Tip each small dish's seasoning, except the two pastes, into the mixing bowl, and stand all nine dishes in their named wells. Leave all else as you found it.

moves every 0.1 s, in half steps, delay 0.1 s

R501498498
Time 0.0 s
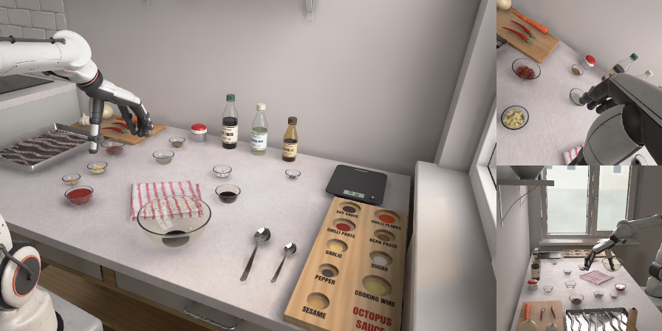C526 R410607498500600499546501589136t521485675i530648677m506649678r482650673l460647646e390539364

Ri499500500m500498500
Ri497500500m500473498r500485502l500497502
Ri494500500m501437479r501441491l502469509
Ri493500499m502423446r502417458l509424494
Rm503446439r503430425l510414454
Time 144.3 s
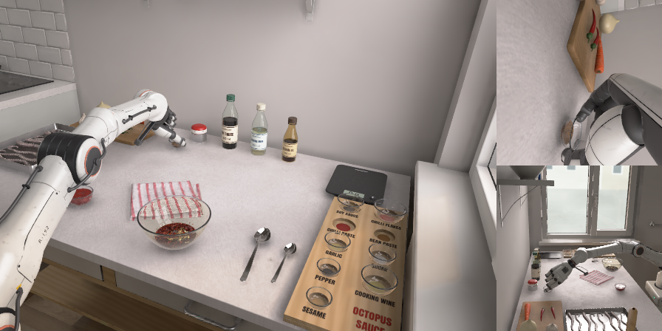C526 R438638575552571548432500574034t522528676i522604678m509562601r486557590l470555581e414586420

R501484498m500500496r500501496
R500470496m500500496r500501496l500501497
R500462496t501513498m500500496r499501496l500501497
R502454496m500500496r499501496l500501497
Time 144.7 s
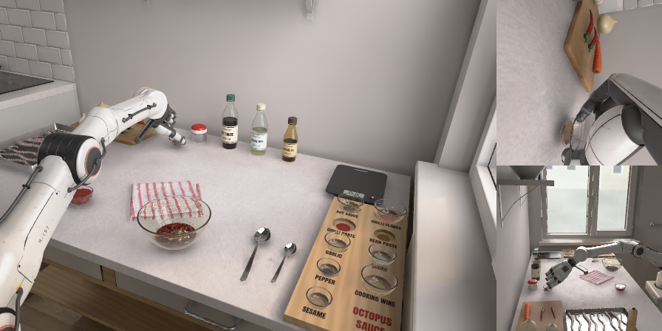C526 R438634575552571548432500574034t521528676i522604678m509562595r486557584l470557576e414586419

R502458496m500500496l500501497
R502472496m500501497r500502498
Rm500501497r500502498l500501498
hold
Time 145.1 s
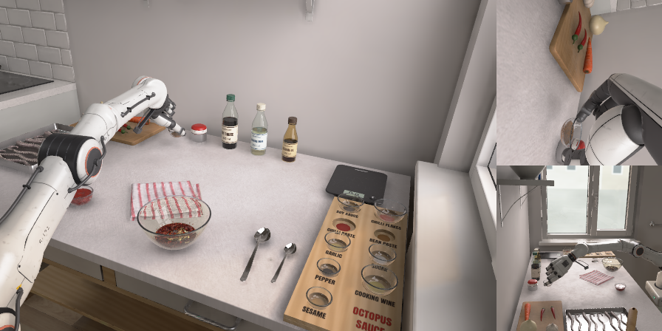C526 R438627575552571548432500573034t521528676i522604678m509563590r486559581l469558573e414587420

Rm500501499r499502499
hold
R504494493
R514492485
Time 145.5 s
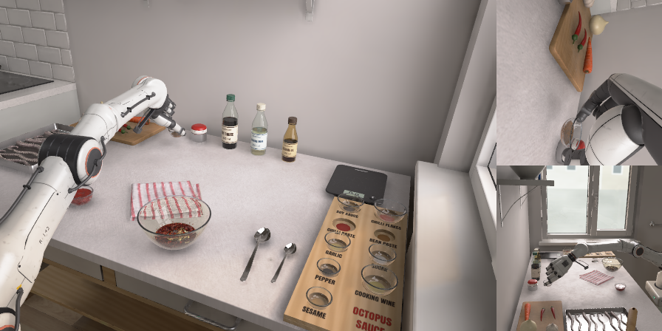C526 R438627575552571548432500574035t521528676i522604678m509564589r486561580l469559572e414587420

R535486466500502500500
R557482446499504502500
R577474427501504503500
R593474415500504500500
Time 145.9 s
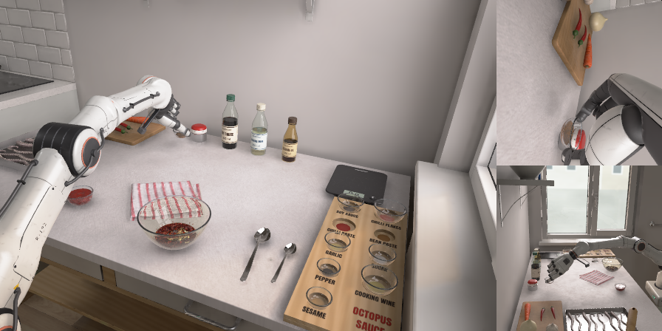C526 R445625568553571547433500575035t521528676i522604678m509564589r485561580l469559572e416577414

R600476409498506499500
R598480409497506501500
R600484409497508501500
R600484409497508501500
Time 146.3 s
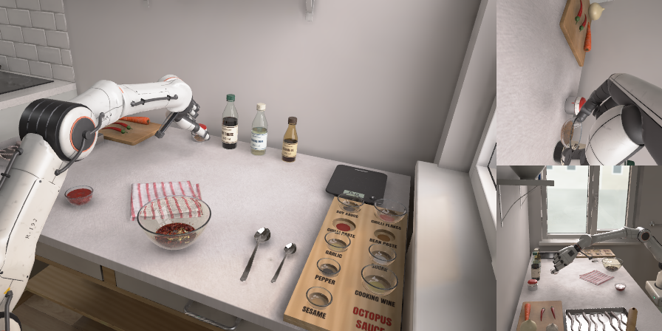C526 R465621550554570546436499577035t521528676i522604678m509564589r485561580l469559572e422562399

R601488408497508501500
R601488408497508501500
R601492408497508501500
R600494409498508499500
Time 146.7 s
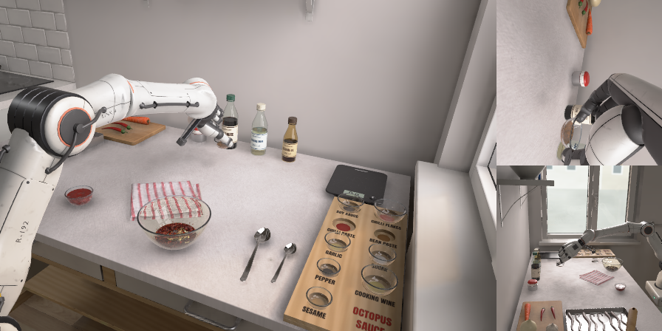C526 R487618530556571543440499580035t521528676i522604678m509564589r485561580l469559572e426554387

R600496409498508499500
R600498409497508501500
R603498409497510501500
R600500409498510499500
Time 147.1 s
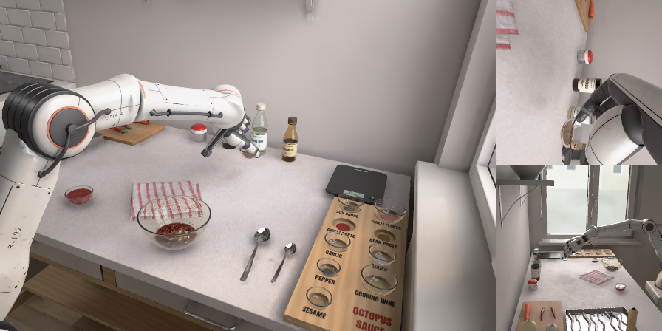C526 R508617510559571540445499583035t521528676i522604678m509564589r485561580l469559572e430550378

R599500411498508499500
R602502410498508499500
R600504409497508501500
R600504409498508499500
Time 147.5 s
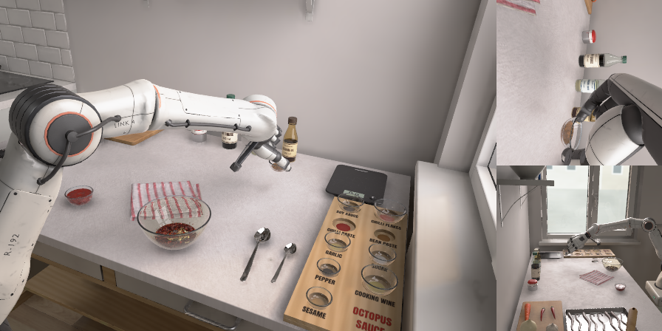C526 R530617491561571536450499586035t521528676i522604678m509564589r485561580l469559572e436550372

R600506409498510499500
R598510409500510500500
R600514409500508500500
R600516409498508499500
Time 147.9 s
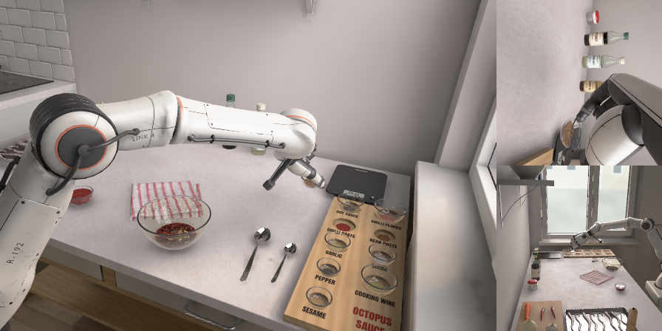C526 R555620469563571532455499589035t521528676i522604678m509564589r485561580l469559572e447554367

R597520410498508499500
R594520413
R592522417501506498500
R585522422
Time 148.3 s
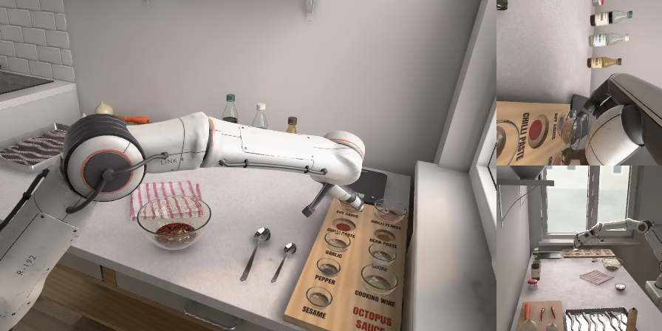C526 R576624449564571529459499591035t521528676i522604678m509564589r485561580l469559572e459561363

R566518437498504499500
R545512456498504499500
R523504478
R509500491
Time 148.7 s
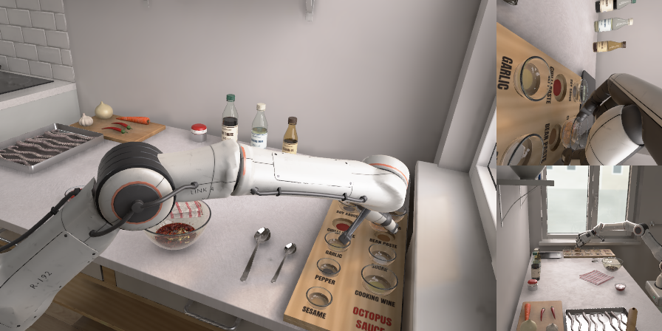C526 R589629437564571528461499592035t521528676i522604678m509564589r485561580l469559572e466567360

hold
hold
hold
hold
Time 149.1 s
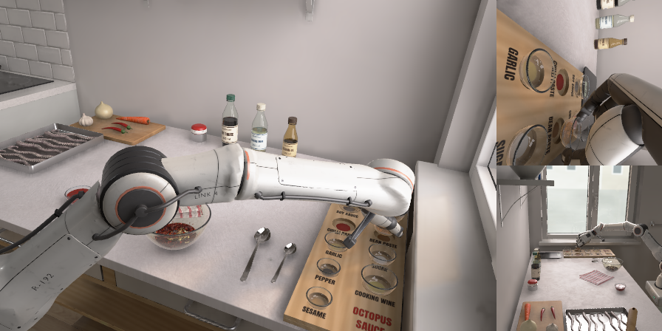C526 R590629437565571527461500592035t521528676i522604678m509564589r485561580l469559572e466568360

hold
R496498500
R493498501
hold
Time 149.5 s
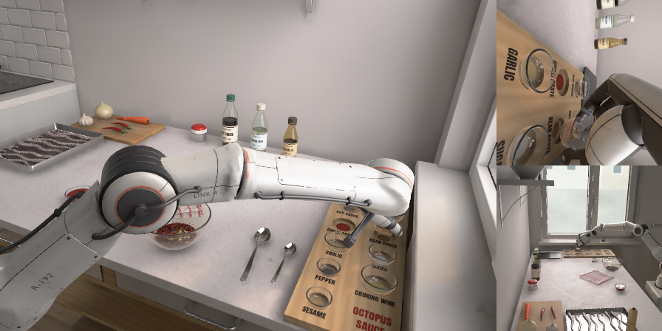C526 R590629437565571527462500592035t521528676i522604678m509564589r485561580l469559572e466567360

hold
hold
R503502504
R505508507
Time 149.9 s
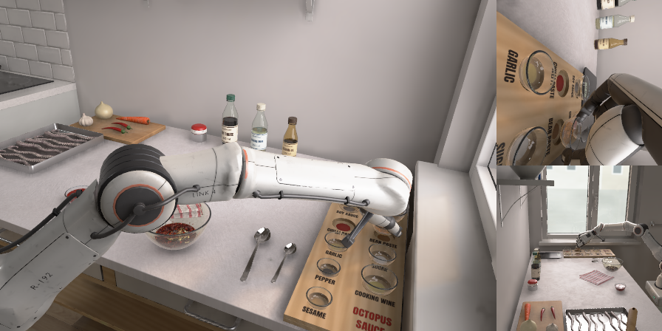C526 R590629437565571527462500592035t521528676i522604678m509564589r485561580l469559572e466567360

R506514510
R505514507
R503514504501500498500
R499516502
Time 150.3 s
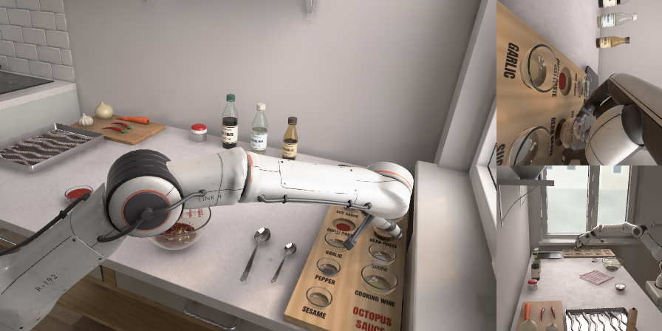C526 R592632439565571527462500592035t521528676i522604678m509564589r485561580l469559572e468570362

R497510501
R498506499
hold
hold
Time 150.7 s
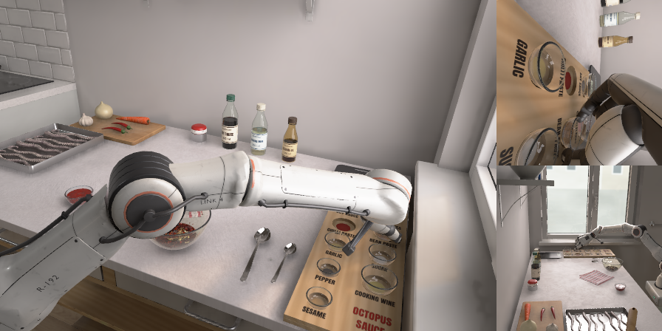C526 R592635439565571527462500592035t521528676i521604678m509564589r485561580l469559572e468570362

hold
hold
Rt501507499i501493499
Rt500501500i500499500
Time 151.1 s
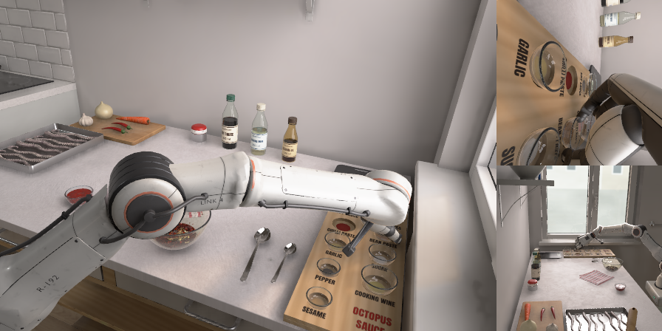C526 R592635439565571527462500592035t521528676i521604678m509564589r485561580l469559572e468570362

Rt500499500i500501500
Rt500499500i500502500
Rt500498500i500502500
Rt500498500i500502500
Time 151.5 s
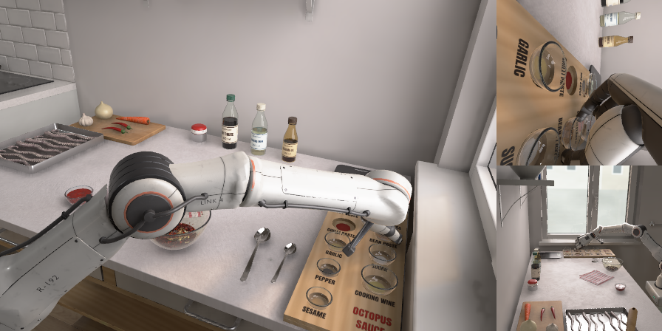C526 R592635439565571527462500592038t521526677i522607678m509564589r485561580l469559572e468570362

Rt500498500
Rm500499504r500499502l500499502
Rt500497500i500503500m500499508r500498506l501496504
R496494498m500499508r500498505l501497507
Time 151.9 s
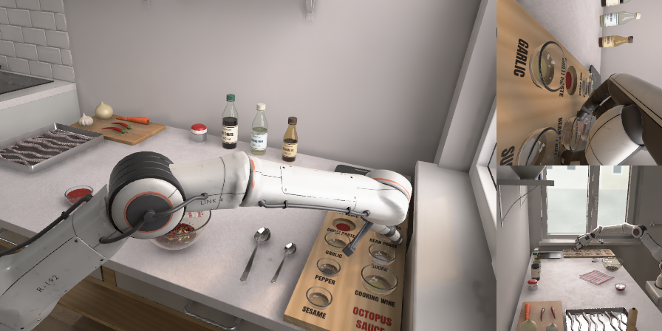C526 R592635439565571527462500592040t521524677i521608678m509564590r485560580l469559572e468570362

R493486501m500500509r501498509l500499504
R486474502m500499508l500500503
R471464503499502502500m500499507r500499507l501500502
R447456507498506504500r499500503l501500502
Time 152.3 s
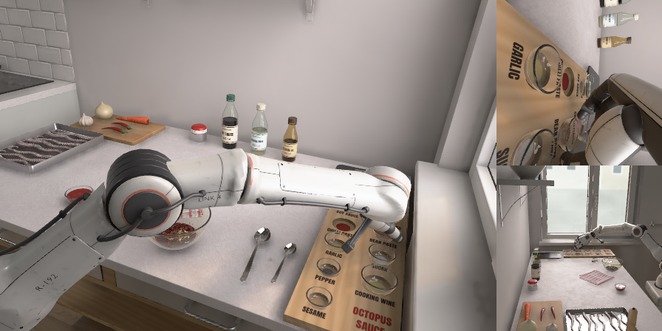C526 R590632439565571527462500592043t521522677i521611678m509562603r487557591l469556579e465567361

R422450512497510505500t500496500i500505500r499500502l501500502
R400448516496514507500t500492500i500509500r500500501l500500502
R385450518497518510500l500500503
R377454521496520512500t500495500
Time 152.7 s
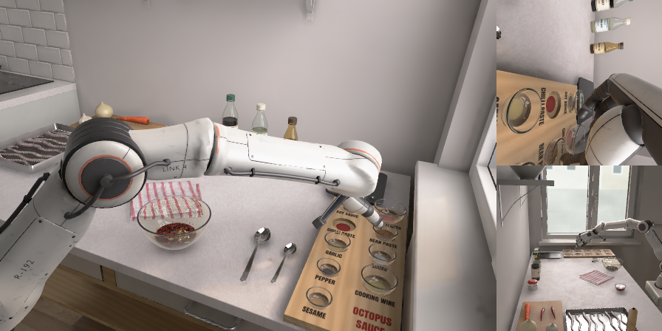C526 R572622442564574521470500595051t521516677i521617678m509562605r486557594l469556582e447552360

R376460522495522513500l501500502
R376464522496524516500
R375466522498524517500
R377472521499524515500
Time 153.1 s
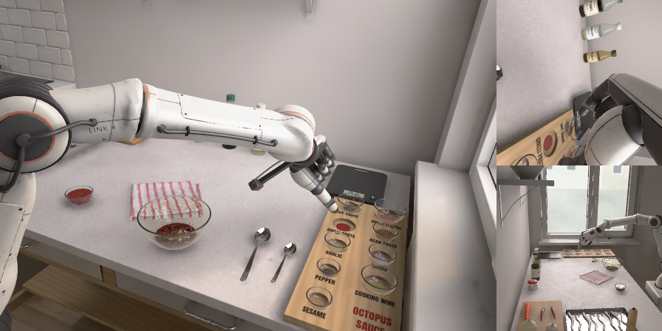C526 R549615446560579510485500599056t521513677i521619678m509562605r486557594l470556584e430543357

R383478519499526515500
R386484521500526518500
R386486521500526518500
R387492519500526518500
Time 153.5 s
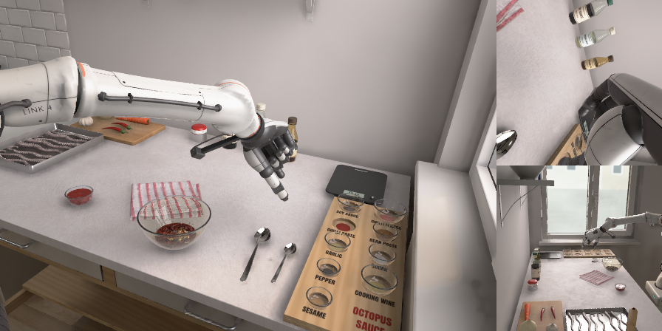C526 R523610450552585499504499600056t521513677i521619678m509562605r486557594l470556584e414539351

R385494518503528517500
R383496519504528518500
R378496519504528518500
R376498518504530518500
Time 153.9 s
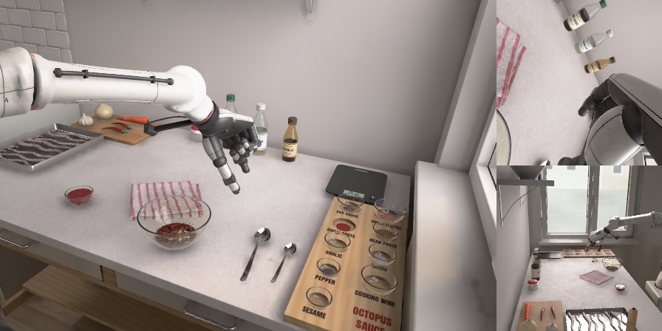C526 R497609453541591491524499597056t521513677i521619678m509562605r486557594l470556584e405537344

R379498517506530519500
R378502519506530519500
R376504518506530519500
R376508518507528517500
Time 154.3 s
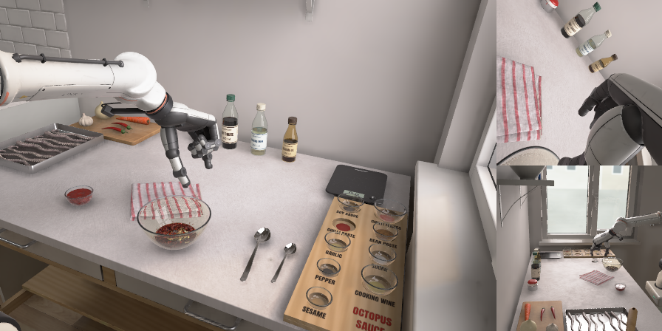C526 R467610458526596487548499588056t521513677i521619678m509562605r486557594l470556584e401537338

R377512516508528515500
R377516516508528515500
R376520515508526515500
R376524515508524515500
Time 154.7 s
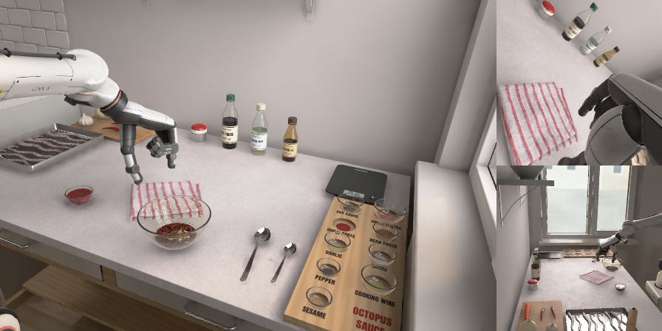C526 R439612462515598490565498576056t521513677i521619678m509562605r486557594l470556584e402537337

R376526515508524515500
R376530515509524513500
R377534516507522513500
R383536514506518510500
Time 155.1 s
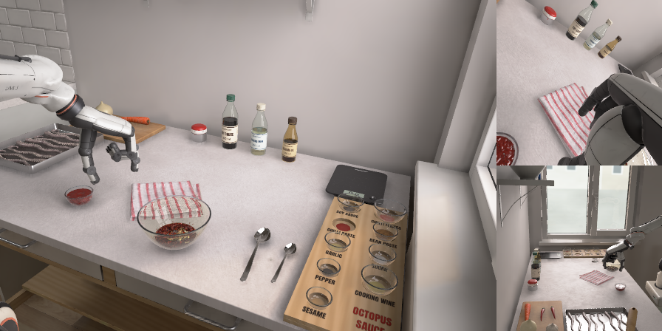C526 R412618465506600496578498563056t521513677i521619678m509562605r486557594l470556584e402537343

R400534512504514509500
R424528508504510509500
R453520505503508508500
R477510502500504504500
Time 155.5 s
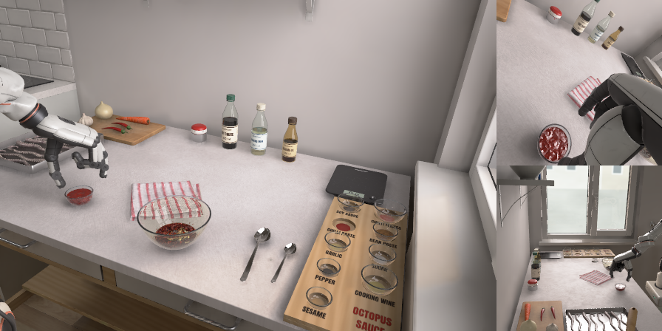C526 R392624468502600500584499555056t521513677i521619678m509562605r486557594l470556584e399538350

R491504500
hold
hold
hold
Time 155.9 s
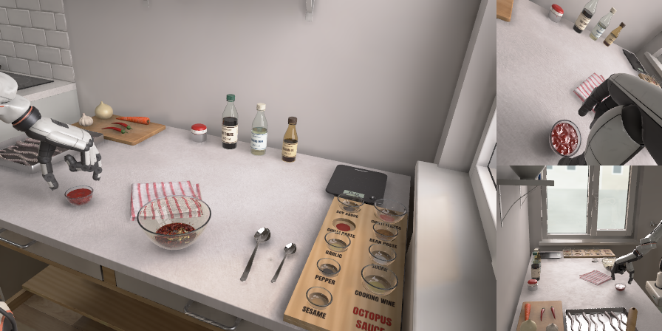C526 R390625468501600500584500554056t521513677i521619678m509562605r486557594l470556584e399538351

hold
hold
hold
R505500498
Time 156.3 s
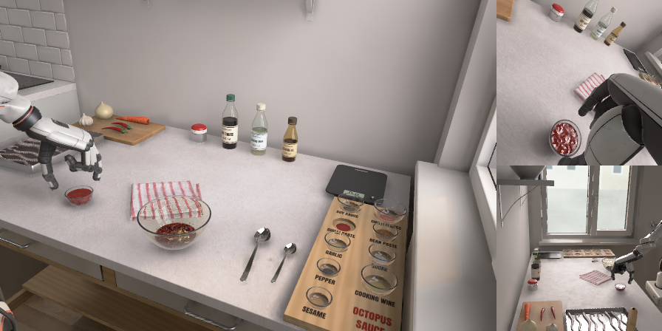C526 R390625468500600500584500554056t521513677i521619678m509562605r486557594l470556584e399538351

hold
hold
hold
R501508498
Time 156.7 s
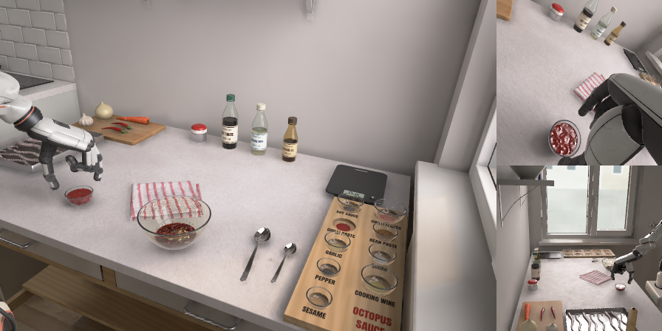C526 R391626468500600500584500554056t521513677i521619678m509562605r486557594l470556584e399538351

R502520501
R502528501
R502530501
R500526500502500501500
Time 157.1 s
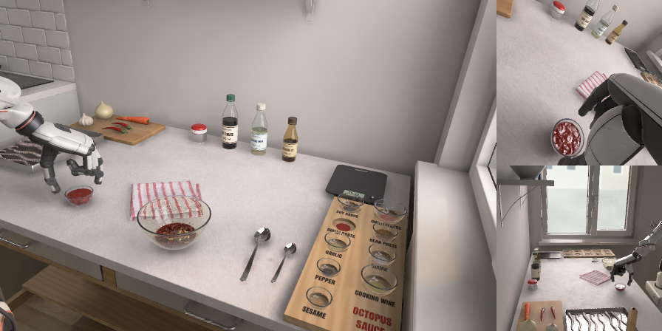C526 R391630469500600499584500554056t521513677i521619678m509562605r486557594l470556584e398538353

R501520498t500503500i500497500
R501512498t500504500
R503506499t500503500i500498500
Rt500504500i500497500
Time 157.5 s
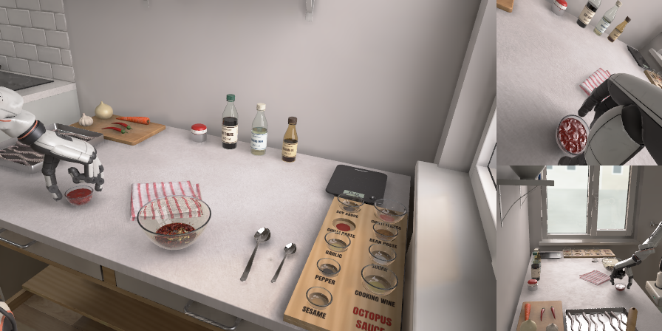C526 R391634469500600500584500554053t521515677i521617678m509562605r486557594l470556584e398538353

Rt499500500i500499500
R501498498t500502500i500498500
Rt500504500i500495500
hold
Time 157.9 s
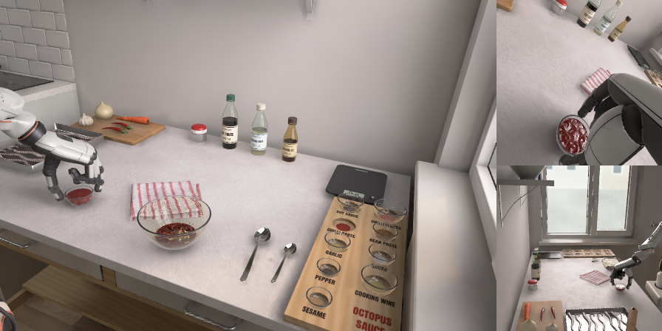C526 R391635469500600500584500554049t521518677i521615678m509562605r486557594l470556584e398538353

Rt500504500i500495500
Rt500502500i500498500
Rt500506499i500494499m500500498r500500498l500500499
Rt501511499i501489499m500500495r500500496l501500496
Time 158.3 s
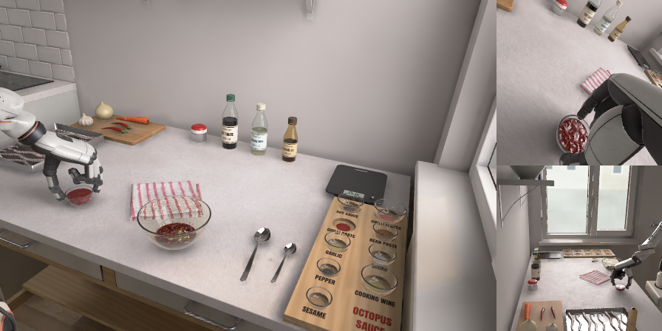C526 R391635469500600500584500554045t521520677i521612678m509562605r486557594l470556584e398538353

Rt501512499i501488499r500500496
Rt500514499i501486499m500500495r500500496l501501496
R501492498m500500496r500500496l501501496
R501484498m500500496r500500496
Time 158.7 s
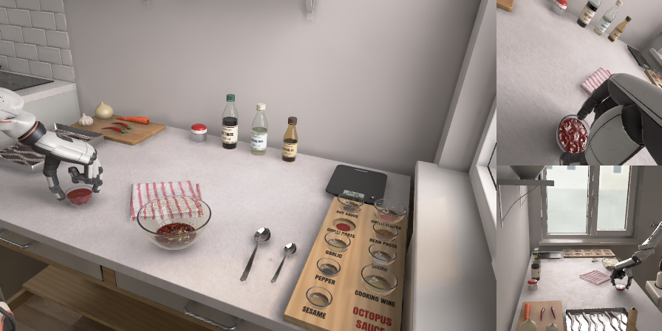C526 R391635469500600500584500554043t521522677i521610678m509562599r486557589l470556579e398538353

R501472498m500500496r500501496l500501497
R501462498m500500496r500501496l500501497
R501456498m500500496r500501496l500501497
R501458498m500500496r499501496l500501497
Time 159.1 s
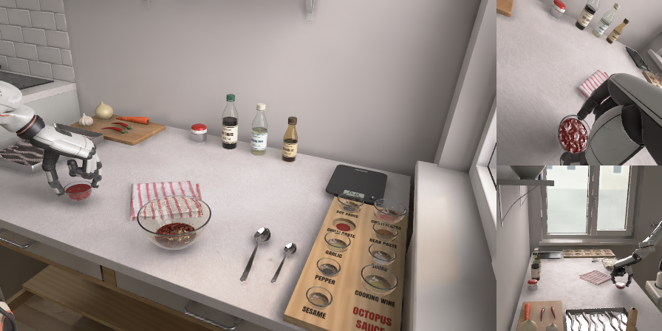C526 R391629469500600500584500554043t521522677i521610678m509562594r486558584l470558575e399538351

R501472498
Rm500502498r499502498l500501499
R503498499
hold
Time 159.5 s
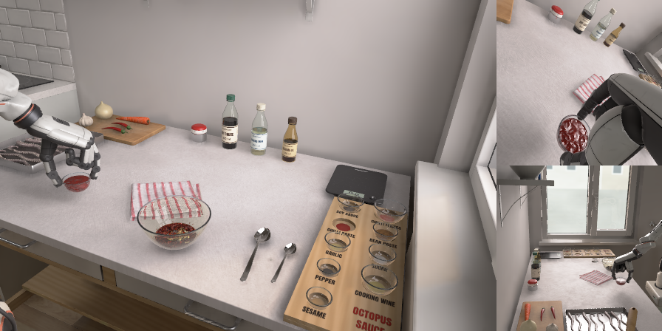C526 R391624469500600500584500554044t521522677i521610678m509563590r486559580l469559573e399538351

Rm500501499r500502499
R508498497
R519496498
R545494500
